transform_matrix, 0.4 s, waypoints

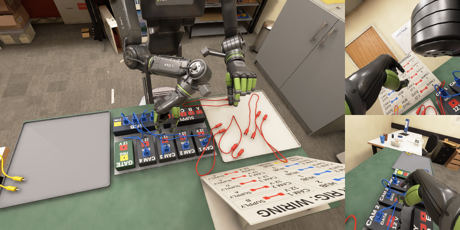R 575 -121 128, 46 -11 -88, -3 -99 11, 13, tips 15 27 124, 15 67 125, 7 43 74, -10 40 66, -22 39 59. L 569 101 229, 71 -16 -68, -66 16 -73, 12, tips 15 -27 124, 15 -66 125, 6 -43 74, -10 -41 66, -21 -39 59. Base. Camera 847 -177 625, -54 15 -82, 20 98 5
right matrix: 0.886 -0.027 0.462 0.575 0.028 -0.993 -0.111 -0.121 0.462 0.111 -0.880 0.128; gripper: 0.013; thumb: 0.015 0.027 0.124; index: 0.015 0.067 0.125; middle: 0.007 0.043 0.074; ring: -0.010 0.040 0.066; little: -0.022 0.039 0.059
left matrix: -0.226 -0.662 0.714 0.569 -0.974 0.165 -0.155 0.101 -0.015 -0.731 -0.682 0.229; gripper: 0.012; thumb: 0.015 -0.027 0.124; index: 0.015 -0.066 0.125; middle: 0.006 -0.043 0.074; ring: -0.010 -0.041 0.066; little: -0.021 -0.039 0.059
base: 0.000 0.000 0.000

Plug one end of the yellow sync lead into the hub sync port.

right matrix: 0.885 -0.029 0.465 0.572 0.028 -0.993 -0.116 -0.121 0.465 0.116 -0.878 0.141; middle: 0.006 0.043 0.074; little: -0.021 0.039 0.059
left matrix: -0.226 -0.663 0.714 0.569 -0.974 0.165 -0.155 0.100 -0.015 -0.730 -0.683 0.229; gripper: 0.013; middle: 0.006 -0.043 0.075; ring: -0.010 -0.041 0.065; little: -0.021 -0.039 0.058
